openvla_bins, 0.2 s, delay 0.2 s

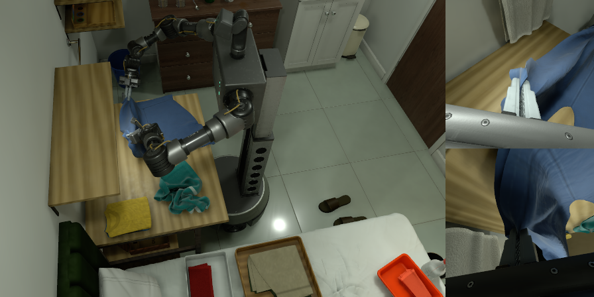R -550 -290 2051, -17 97 18, 98 18 -4, 4. L -473 -66 1801, -72 4 70, 59 -50 63, 4. Base. Camera 2429, 5 -56 -82

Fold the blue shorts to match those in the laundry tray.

138 120 124 123 108 115 4 145 116 120 124 135 149 2 128 128 128
